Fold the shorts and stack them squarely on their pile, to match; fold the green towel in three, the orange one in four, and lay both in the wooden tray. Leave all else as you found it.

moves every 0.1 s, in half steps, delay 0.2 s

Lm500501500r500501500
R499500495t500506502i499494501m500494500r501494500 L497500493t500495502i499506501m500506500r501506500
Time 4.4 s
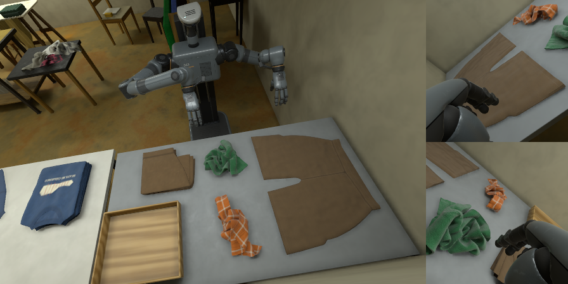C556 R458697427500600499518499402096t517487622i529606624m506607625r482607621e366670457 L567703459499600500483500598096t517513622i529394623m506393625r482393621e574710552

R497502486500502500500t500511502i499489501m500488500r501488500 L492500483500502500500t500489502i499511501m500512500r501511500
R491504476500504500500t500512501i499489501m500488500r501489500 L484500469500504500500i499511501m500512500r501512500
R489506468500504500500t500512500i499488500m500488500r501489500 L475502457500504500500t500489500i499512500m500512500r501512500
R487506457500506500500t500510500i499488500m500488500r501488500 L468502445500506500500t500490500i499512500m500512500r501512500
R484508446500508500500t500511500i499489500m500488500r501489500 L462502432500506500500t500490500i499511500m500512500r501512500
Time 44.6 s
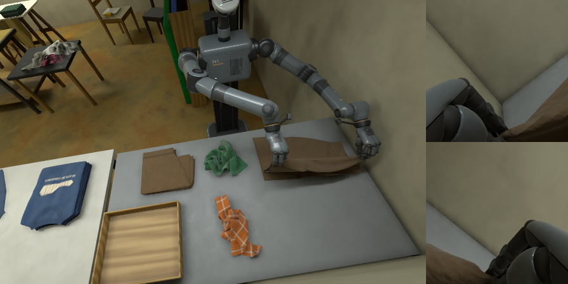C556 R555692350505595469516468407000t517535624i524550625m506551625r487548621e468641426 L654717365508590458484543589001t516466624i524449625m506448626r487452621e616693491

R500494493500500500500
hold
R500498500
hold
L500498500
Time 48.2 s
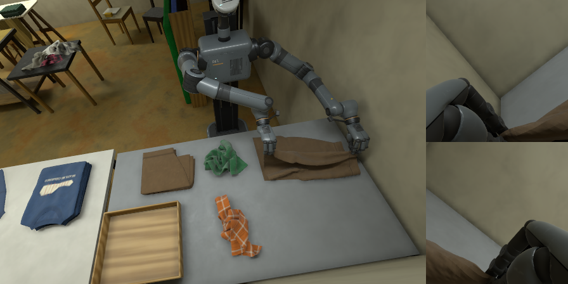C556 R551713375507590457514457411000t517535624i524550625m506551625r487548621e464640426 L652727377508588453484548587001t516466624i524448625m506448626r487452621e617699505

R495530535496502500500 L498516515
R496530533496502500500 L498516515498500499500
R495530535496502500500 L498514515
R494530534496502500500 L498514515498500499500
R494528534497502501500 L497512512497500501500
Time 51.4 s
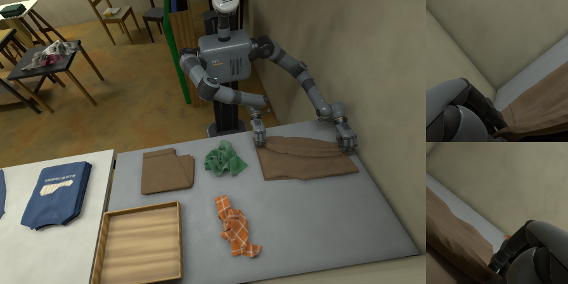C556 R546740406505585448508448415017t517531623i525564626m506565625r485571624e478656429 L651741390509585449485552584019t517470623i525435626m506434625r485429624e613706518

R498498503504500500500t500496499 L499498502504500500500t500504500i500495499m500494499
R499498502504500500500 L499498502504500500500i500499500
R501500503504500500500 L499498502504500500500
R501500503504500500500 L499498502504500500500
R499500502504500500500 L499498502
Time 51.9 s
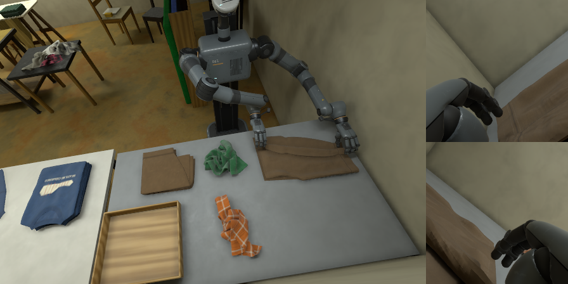C556 R546740407505587451508451413056t517510623i527583625m506583625r484583621e477655428 L651740390509587452484549586057t517490624i527417625m506417624r484417621e614705518

R499498502504500500500 L499498502504500500500
hold
R499500502504500500500 L499498502504500500500
R499500502 L501500503
R499498502504500500500 L501498503504500500500
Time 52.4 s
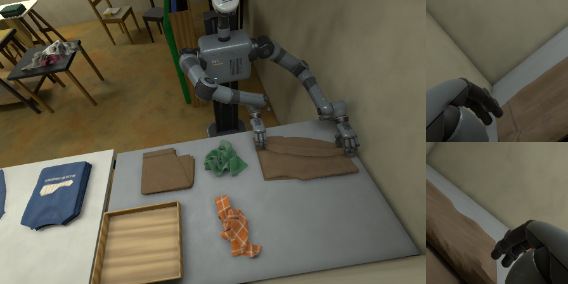C556 R546740407504589454508454411056t517510623i527583625m506583625r484583621e476654428 L650740391508589455484546588056t517490624i527417625m506417624r484417621e615704518

R501498503
R501500503502500501500 L499498502502502501500
R499500502502500501500 L499500502502500501500
L499500502502500501500
hold
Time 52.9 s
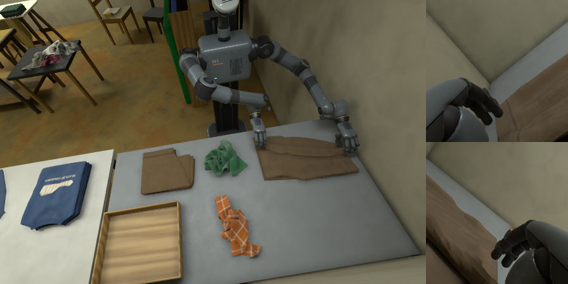C556 R546740408504590457508457410056t517510623i527583625m506583625r484583621e475654427 L650740391508590458484543589056t517490624i527417625m506417624r484417621e616702518

hold
hold
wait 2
R501498498504500500500 L501496498504500500500
R501496494509500501500 L500494496509500501500
R502494489513500501500 L500494493512500503500
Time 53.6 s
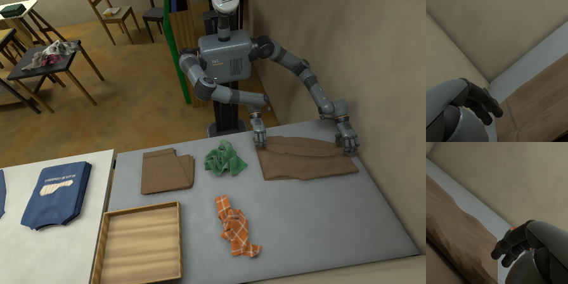C556 R546739408504591458509458410056t517510623i527583625m506583625r484583621e475654427 L650740392507591459484542589056t517490624i527417625m506417624r484417621e616702518

R502494485518498502500 L500494493517500503500
R503492483522498502500 L500490493521500504500
R504490482525498501500 L498492492524500503500
R505492484527496502500 L500494493526498504500
R504496486527496502500 L500494493526498504500
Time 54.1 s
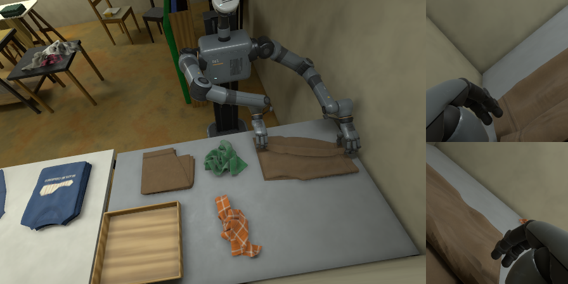C556 R547738405502596473510473404056t517510623i527583625m506583625r484583621e470652425 L650739390505596473483527595056t517490624i527417625m506417624r484417621e619697513

R504498486527496502500 L499498495527500505500
R503500488527496502500 L500500496527500505500
R504502490527496502500 L500502496525500506500
R502504489527496502500 L498504496525500506500
R501506491524496503500 L498504496523500505500
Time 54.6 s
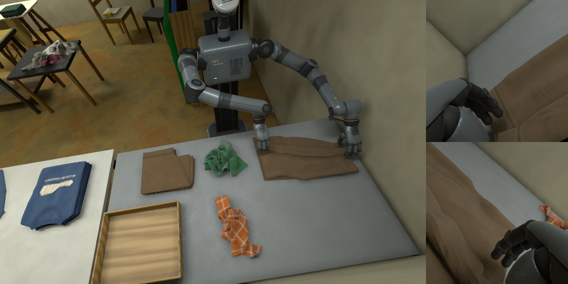C556 R548737403500600496514496401056t517510623i527583625m506583625r484583621e463653424 L650739389501600496482504598056t517490624i527417625m506417624r484417621e620691501

R501506494520496503500 L499504497520500503500
R502506497513498501500 L498504499513500501500
R503504499509498501500 L498504499509500501500
hold
L500498500502500501500
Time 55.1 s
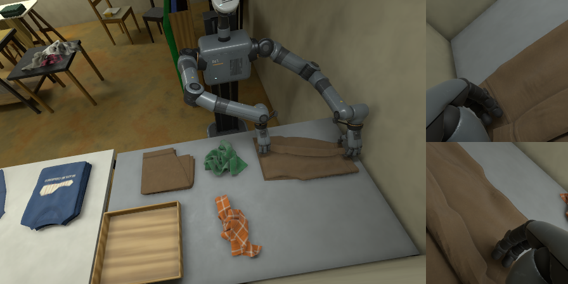C556 R548739401497599516517517403056t517510623i527583625m506583625r484583621e461657423 L650740389498599516483484597056t517490624i527417625m506417624r484417621e618688490

L500498500
hold
hold
L499504502
L499508502
L500510500
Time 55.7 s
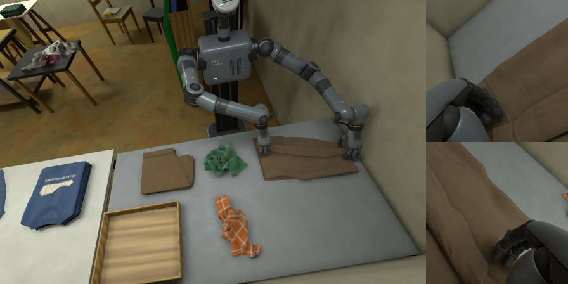C556 R548739401497598517517518403056t517510623i527583625m506583625r484583621e461657423 L650740389497598518483482597056t517490624i527417625m506417624r484417621e618688488

L500510500
L500510500
L500510500
L500508500
L500508500
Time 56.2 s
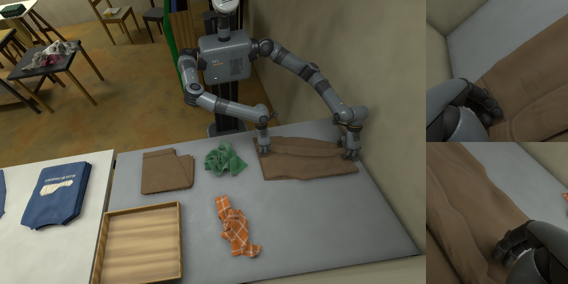C556 R548739401497598517517518403056t517510623i527583625m506583625r484583621e461657423 L650743389497598518483482597056t517490624i527417625m506417624r484417621e617689488

L499510502
L499508502
L500498500
L500498500
hold
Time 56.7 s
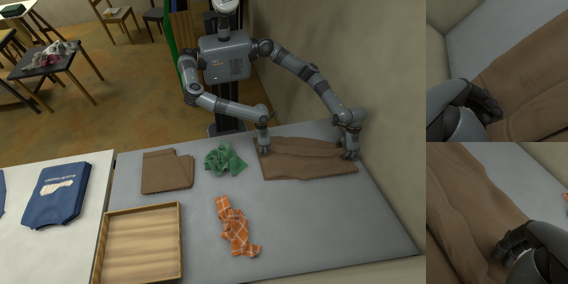C556 R548739401497598517517518403056t517510623i527583625m506583625r484583621e461657423 L650745389497598517483483597056t517490624i527417625m506417624r484417621e617690488

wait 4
Li500499500
R500504500 Li500499500m500500501
R500508500 Li500499499
R500510500
R498510499
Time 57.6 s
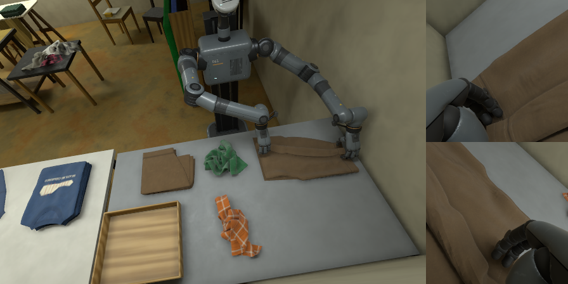C556 R548740401497598517517518403056t517510623i527583625m506583625r484583621e461657423 L650744389497598517483482597056t517490624i527417625m506417625r484417621e617690488

R498510499
R500510500
R500510500
R500510500 Li500500501m500500499
R500510500
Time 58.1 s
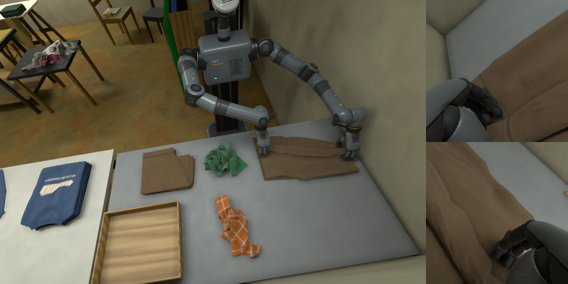C556 R548742401497598518517518403056t517510623i527583625m506583625r484583621e462659423 L650744389497598517483482597056t517490624i527417624m506417625r484417621e617690488

R500510500
R499498502
hold
Li500501500
hold
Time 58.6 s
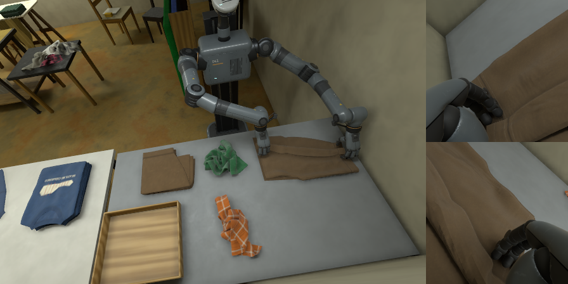C556 R548743401497599517517517403056t517510623i527583625m506583625r484583621e462659423 L650744389497598517483482597056t517490624i527417625m506417624r484417621e617690488

R500500500
Ri500500499 Lm500500501
hold
R499500502 L500500500
R500498504 L499498502
R500496504 L499496506
R499496506 L499496509i500500499m500500499
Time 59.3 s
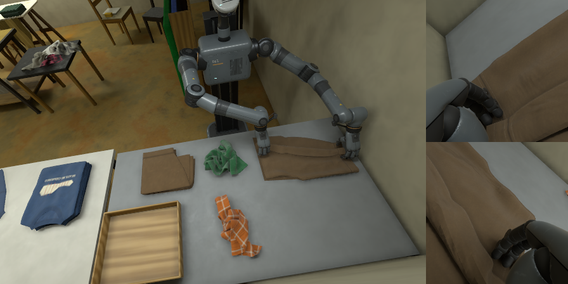C556 R548743401497598517517518403056t517510623i527583624m506583625r484583621e462659423 L650744389497598517483482597056t517490624i527417625m506417625r484417621e617690488

R497496512i500500501 L497498512
R498498515 L496498514
R497500517 L498498515i500499501
R497500517 L497500517
R497500517 L497500517
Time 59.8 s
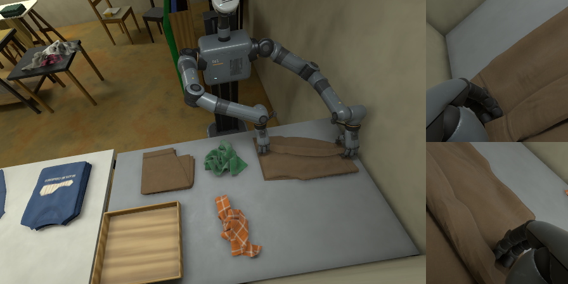C556 R548742404497598517517518403057t517510623i527583625m506583625r484583621e461658423 L649744392497598517483482597056t517490624i527417624m506417624r484417621e618690492

R497500520 L497500517i500501500
R497500520 L498498515
R497500517 L497500517
R497500517 L495500516
R498500518 L497500517
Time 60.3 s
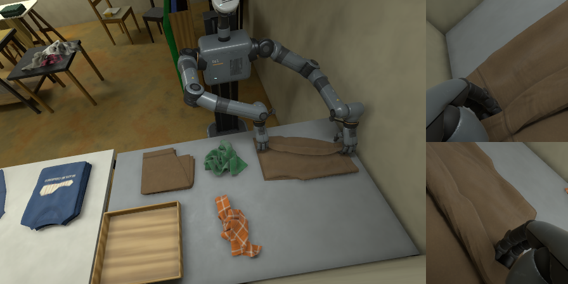C556 R547742409497598517517518403057t517510623i527583625m506583625r484583621e461658423 L648744397497598517483483597056t517490624i527417625m506417624r484417621e620690497

R498498518 L497498517
R496498518 L497500517
R496500518 L497500517
R497500517 L495498516
R498500515 L496500514
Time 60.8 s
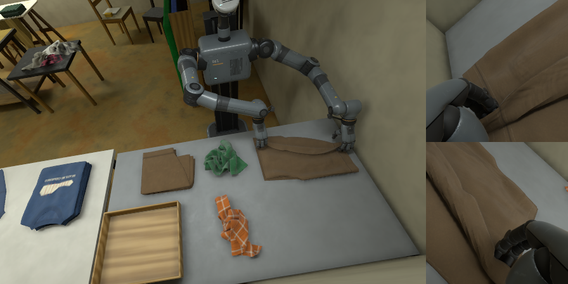C556 R546742414497598517517517403057t517510623i527583625m506583625r484583621e461657423 L648744401497598517483482597056t517490624i527417625m506417624r484417621e621690502

R499500513 L497500512
R498500511 L500500512
R499500509 L500498507
R499498506
L499500502
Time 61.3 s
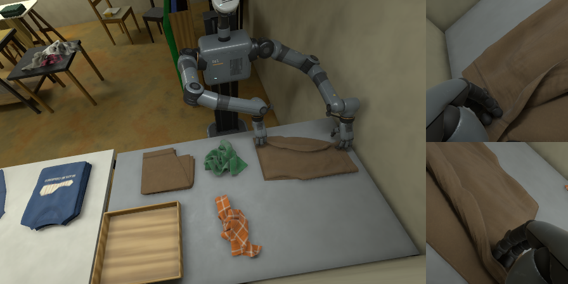C556 R546742417497598517517517403057t517510623i527583625m506583625r484583621e461656423 L647744405497598517483482597056t517490624i527417625m506417624r484417621e622689506

R500500500
hold
hold
L495500501
R499500502 L492500502
R500500504 L487500502500498500500
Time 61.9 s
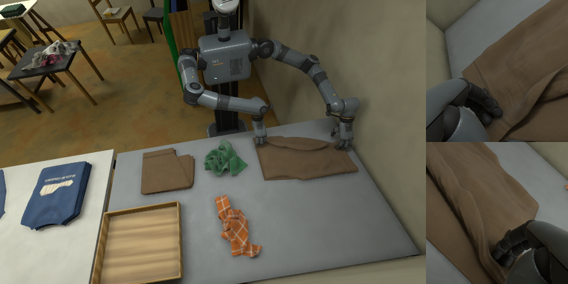C556 R546742418497598517517518403057t517510623i527583625m506583625r484583621e461656423 L647744405497598517483482597056t517490624i527417625m506417624r484417621e622689507

R499500506 L482500503500496500500
R498498508 L476500504500496500500
R498498508 L476498504500496500500
R499500509 L474500505500494500500
R499500509 L474500505
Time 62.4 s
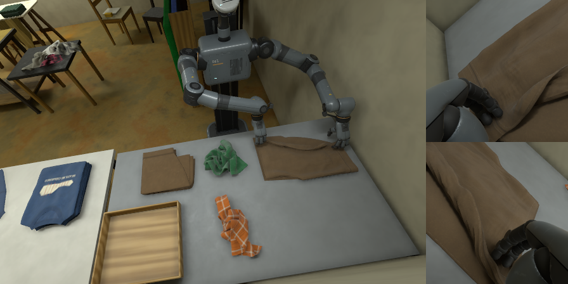C556 R546742419497598517517518403057t517510623i527583625m506583625r484583621e461656423 L642744406496598517480482596056t517490624i527417625m506417624r484417621e622689509

R499500509 L473500507500496500500
R499500506 L474500505500494500500
R499500506 L474500505500494500500
R499500506 L474500505500496500500
R500500507 L474500505500496500500
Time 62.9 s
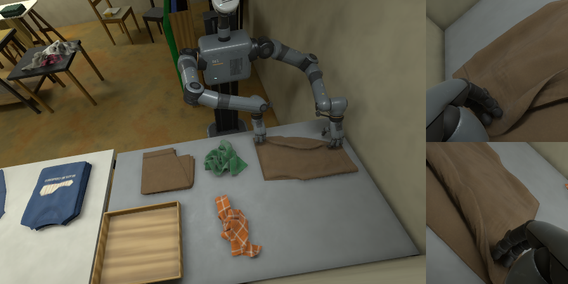C556 R545742421497598517517518403057t517510623i527583625m506583625r484583621e461656423 L636743407496598517476483595056t517490624i527417625m506417624r484417621e622690512

R500500507i500499499 L474500508500494500500
R499498506 L474500508
R499498506 L475500506500496500500
R500500504i500501500 L473500507500496500500
R498500503 L474502508500496500500
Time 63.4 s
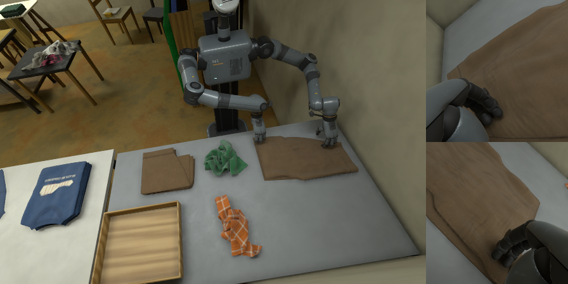C556 R545742423497598517518518403056t517510623i527582624m506583625r484583621e461656423 L628743409495599516471483594056t517490624i527417625m506417624r484417621e622691515

R497500505 L474500508500496500500
L474500508500496500500
R500500504 L474500508500496500500
R500498504 L474500508500496500500
R500498504 L474500508500496500500
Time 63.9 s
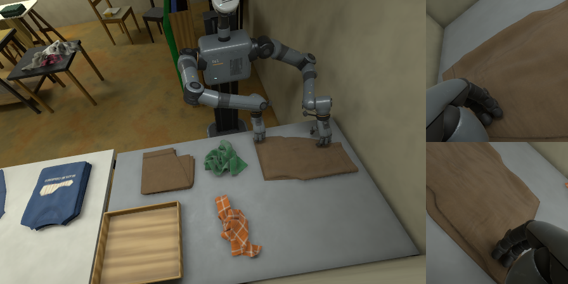C556 R545742424497598517517518403056t517510623i527583624m506583625r484583621e461655423 L621744411495599516467483593056t517490624i527417625m506417624r484417621e621693517

R500498504 L474500508500496500500
R500500504 L474500508502496501500e501498503
R500500504 L474502508502496501500
R498500503 L474500508500496500500
R498498503 L475500510500496500500
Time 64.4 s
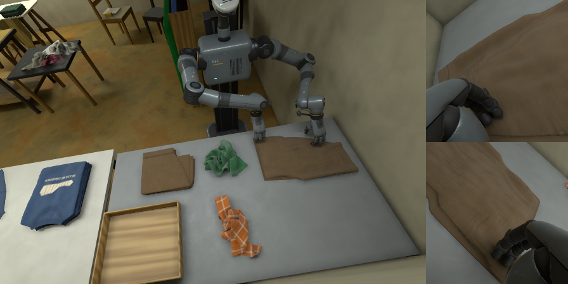C556 R545742425497598517517517403056t517510623i527583624m506583625r484583621e461655423 L614744413494599516463483591056t517490624i527417625m506417624r484417621e621693518

R498498503 L473500509500496500500
L474500508500496500500
R499500502 L477500507500496500500
L482500506500496500500
L488500504
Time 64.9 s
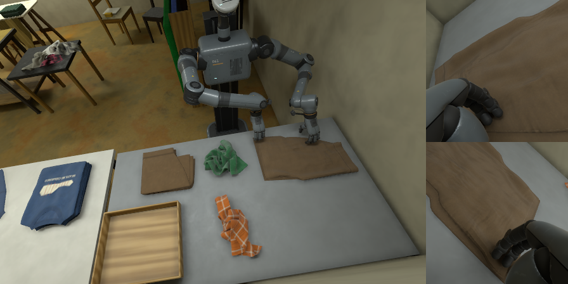C556 R544742426497598517517518403057t517510623i527583624m506583625r484583621e461655423 L608744415493599516460483590056t517490624i527417625m506417624r484417621e620695519

L492500505
R502498501
L497500501
hold
hold
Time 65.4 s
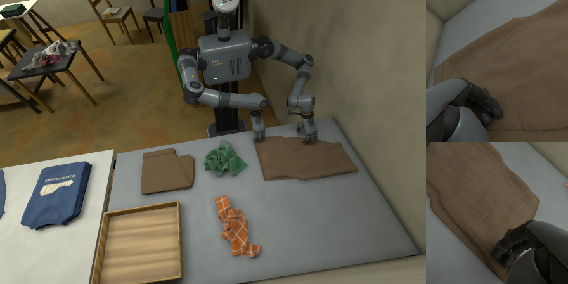C556 R545742426497598517517518403057t517510623i527583624m506583625r484583621e461655423 L604744416493599515459483589056t517490624i527417625m506417624r484417621e619696520

R497490501498500499500t500504500i500497500m500497500r500497500 L498490499498500499500t500498500i500502500m500502501r500503500
R494476499496500500500t500506500i499495500m500495500r500495500 L497478498497502498500t500496500i500504500m500505501r500505500
R493460496493500500500i499495500m500495500 L493464496495504497500t500496500i500505500r500505500
R490450494491500499500t500504500i500498500m500499500r500495500 L490456494492504498500t500496500m500504500
R485448491491500499500t500513499i499493500m500497499r500495500 L487456490492506498500r500505500
R480448487492500498500t500501500i500499500m500499500r500500499 L485460486493508496500t500490499i500506499m500504499r500501500
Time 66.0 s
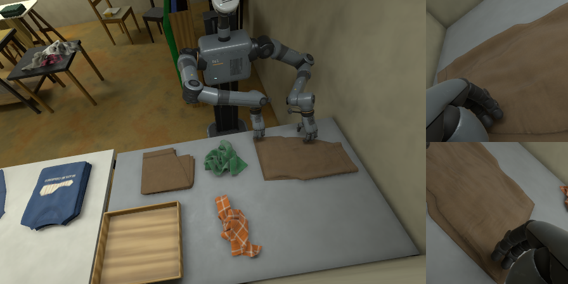C556 R544737426498599514517514403047t517515623i526579624m506579625r485579621e460652423 L604739416495599513460486590049t517487624i526421625m506421625r485421621e620695520

R477454484494500499500t500507500i500495500m500496500 L480464483495508497500t500499500i500501500m500501500
R474460482t500494500i500502500m500500501r500502500 L478468482496506500500m500499500r500498500
R470464480t500495500m500501500 L475472483497506501500
R468464476497502501500 L474474482498506499500
R463466473 L472476481498506499500
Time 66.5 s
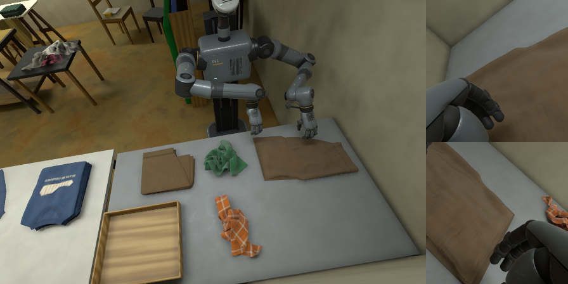C556 R538724422499600508518508402037t517522623i526574624m506576625r485577621e453643423 L599729412497600507465492593042t517482624i526424625m506424625r485423621e621693517

R459466471 L470476480497508501500
R459468468498500499500 L466478479497508501500
R455470466 L464478478498506499500
R452472464 L462480477498506499500
R450472460497500501500 L463482475498506499500
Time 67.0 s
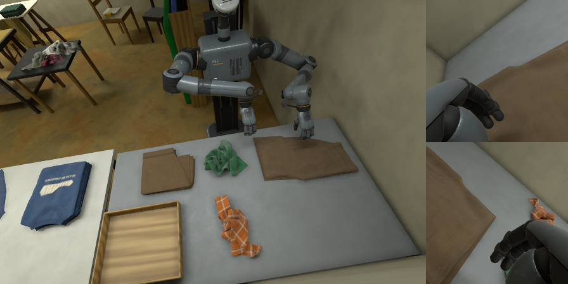C556 R528714414499600506517506402044t517516623i526577624m506577624r485577621e440637425 L591722406498600505471494596044t517484624i526424625m506423625r485423621e620693509

R446474458 L459484475499506502500
R443476456 L457484474497508501500
R439478454498500499500 L456484473498508499500
R436480451 L451486473498506499500
R434482448 L448488470497506501500
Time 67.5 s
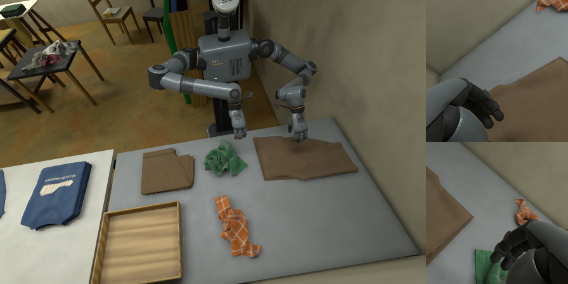C556 R514707403499600504517504402044t517516623i526577624m506577624r485577621e424634430 L581717399499600504478496597044t517484624i526424625m506423625r485423621e618694498

R430484446498502499500 L448490470497506501500
R428486445 L446492469497506501500
R425488442497500501500 L442492469498508499500
R421490438497500501500 L441494466498508499500e475496449
R419492437 L441496466497506501500
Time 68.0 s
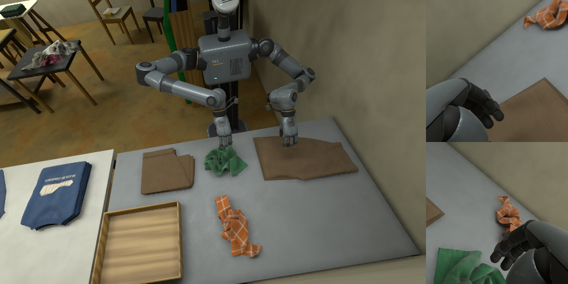C556 R496702388500600503516503401044t517516623i526577624m506577624r485577621e408635438 L566714391499600502483498599044t517484624i526424625m506423625r485423621e612696485

R427496443498500499500 L445496471497506501500
R439498454 L454498476
R454498465497502501500 L465498481498504499500
R467498473 L476500485
R485500486 L487500494
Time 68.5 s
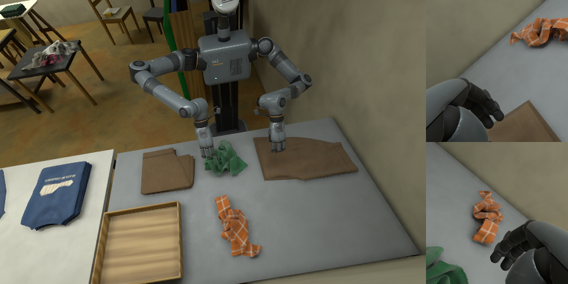C556 R476701373500600501517501401044t517516623i526577624m506577624r485577621e398637445 L551713383500600501489499599044t517484624i526423625m506423625r485423621e605695473

R495500497 L498500499499500502500
L502500501
hold
hold
hold
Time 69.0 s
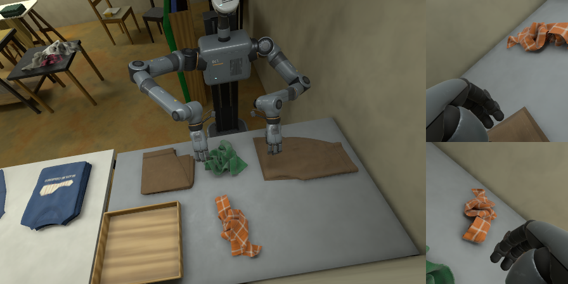C556 R471700369500600500516500401044t517516623i526577624m506577624r485577621e397638446 L548713381500600500490500600044t517484624i526423625m506423625r485423621e603695470

hold
R503500499
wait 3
R500498500
R502492497499502495500
R507482488494506487500
